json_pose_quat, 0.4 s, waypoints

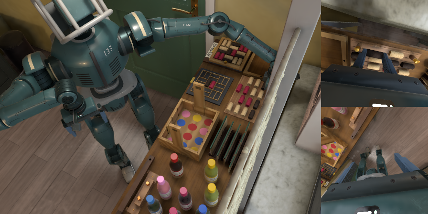R 333 -115 352, 0 0 -100, 0 -100 0, 110. L 372 688 55, -2 1 -100, 58 -81 -2, 44. Base. Camera 968 6 1221, -55 13 -82, 42 90 -13
{"right": {"position": [0.333, -0.115, 0.352], "rotation": [0.000, -1.000, 0.000, 0.000], "gripper": 0.110}, "left": {"position": [0.372, 0.688, 0.055], "rotation": [0.008, -0.952, -0.306, 0.007], "gripper": 0.044}, "base": [0.000, 0.000, 0.000]}

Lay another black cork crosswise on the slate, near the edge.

{"left": {"position": [0.351, 0.656, 0.072], "rotation": [0.002, -0.981, -0.191, 0.017], "gripper": 0.038}}
